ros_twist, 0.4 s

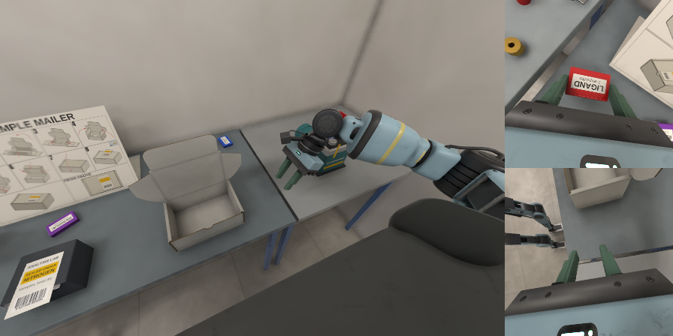R 461 -257 908, -1 47 -88, 100 3 1, 40. L 645 644 836, 57 25 -78, 41 -91 1, 74. Base. Camera 178 -31 1334, 63 -27 -73, -39 -92 0

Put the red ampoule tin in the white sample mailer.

right_twist: {linear: {x: 0.000, y: 0.000, z: 0.000}, angular: {x: 0.00, y: 0.00, z: 0.00}}
right_gripper: {position: 0.040}
left_twist: {linear: {x: -0.014, y: -0.053, z: 0.016}, angular: {x: 0.01, y: 0.02, z: -0.07}}
left_gripper: {position: 0.064}
cmd_vel: {linear: {x: 0.000, y: 0.000}, angular: {z: 0.000}}
